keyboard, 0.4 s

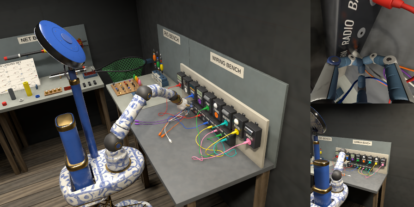R 151 1066 1764, 48 77 42, -80 58 -16, 0, tips 0 -6 130, 9 4 134, -8 3 134. Base. Camera 1930, -5 49 87, 99 10 0

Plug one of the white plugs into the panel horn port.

> a7 r1 s3 z5
